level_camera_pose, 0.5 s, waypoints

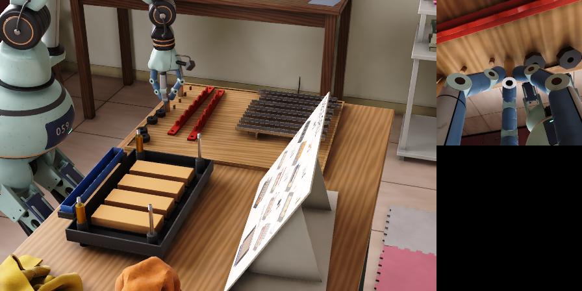R -153 749 1645, 0 100 0, -90 0 -43, 11, tips 0 -13 146, 12 7 146, -12 7 146. Base. Camera 1585, 0 48 87, 100 1 0
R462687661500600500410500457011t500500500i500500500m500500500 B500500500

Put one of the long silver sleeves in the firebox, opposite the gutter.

R462679660500600500410500457000t500512494i485492491m516491491
